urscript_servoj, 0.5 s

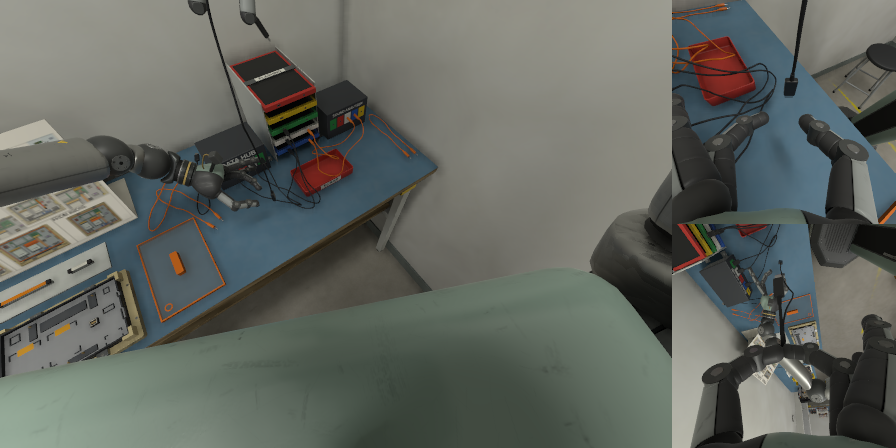R joints 150 1 -126 70 -50 76 -14, 522 57 551, -5 30 -95, -98 -18 -1, 0, tips 0 -9 130, 23 88 140, 0 5 132, -23 88 140. L joints 92 49 -122 89 -21 46 138, 540 135 119, -13 -81 -57, -99 16 0, 34, tips 0 26 145, 23 -102 129, 0 -25 147, -23 -103 129. Torso joints 788. Base. Camera 121 -11 656, 47 -9 -88, -19 -98 0
servoj([2.6238, 0.0210, -2.1981, 1.2153, -0.8767, 1.3268, -0.2387]) # right
rq_move(255) # right
set_thumb([0.000, -0.009, 0.130]) # right
set_index([0.023, 0.088, 0.140]) # right
set_middle([0.000, 0.005, 0.132]) # right
set_ring([-0.023, 0.088, 0.140]) # right
servoj([1.6100, 0.8550, -2.1350, 1.5523, -0.3700, 0.8069, 2.4135]) # left
rq_move(187) # left
set_thumb([0.000, 0.026, 0.145]) # left
set_index([0.023, -0.102, 0.129]) # left
set_middle([0.000, -0.025, 0.147]) # left
set_ring([-0.023, -0.103, 0.129]) # left
set_torso([0.788])
set_base([0.000, 0.000, 0.0000])

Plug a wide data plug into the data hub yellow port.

servoj([2.6231, 0.0198, -2.1998, 1.2133, -0.8759, 1.3279, -0.2393]) # right
set_thumb([0.000, -0.006, 0.128]) # right
set_middle([0.000, 0.000, 0.129]) # right
set_ring([-0.023, 0.088, 0.139]) # right
servoj([1.5809, 0.8844, -2.0582, 1.6969, -0.3562, 0.6187, 2.5257]) # left
set_thumb([0.000, 0.027, 0.145]) # left
set_ring([-0.023, -0.102, 0.130]) # left
set_base([0.000, 0.000, 0.0001])
